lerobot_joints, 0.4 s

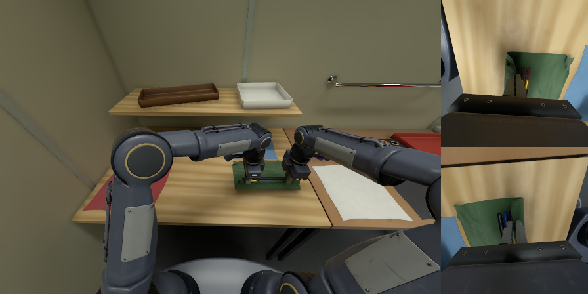R joints 0 11 -1 103 -22 68 -82, 409 -275 49, 0 0 -100, -100 0 0, 6. L joints -38 45 14 78 -24 75 -31, 407 -112 50, 0 0 -100, 100 0 0, 2. Torso joints 309. Base. Head 0 42. Camera 56 -1 549, 74 0 -67, 0 -100 0
{"right_j1.pos": -0.4, "right_j2.pos": 10.6, "right_j3.pos": -0.8, "right_j4.pos": 103.3, "right_j5.pos": -21.8, "right_j6.pos": 67.6, "right_j7.pos": -81.8, "right_grip.pos": 6, "left_j1.pos": -37.9, "left_j2.pos": 45.0, "left_j3.pos": 13.7, "left_j4.pos": 78.1, "left_j5.pos": -23.5, "left_j6.pos": 74.9, "left_j7.pos": -31.5, "left_grip.pos": 1, "t1.pos": 309.0, "forward.pos": 0.0, "left.pos": 0.0, "turn_left.pos": 0.0, "pan.pos": -0.1, "tilt.pos": 42.1}

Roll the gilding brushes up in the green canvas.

{"right_j1.pos": -0.4, "right_j2.pos": 11.6, "right_j3.pos": -0.7, "right_j4.pos": 101.7, "right_j5.pos": -21.8, "right_j6.pos": 68.0, "right_j7.pos": -82.0, "right_grip.pos": 5, "left_j1.pos": -37.5, "left_j2.pos": 45.6, "left_j3.pos": 13.6, "left_j4.pos": 76.8, "left_j5.pos": -23.7, "left_j6.pos": 75.5, "left_j7.pos": -32.3, "left_grip.pos": 3, "t1.pos": 309.0, "forward.pos": 0.0, "left.pos": 0.0, "turn_left.pos": 0.0, "pan.pos": -0.1, "tilt.pos": 42.2}
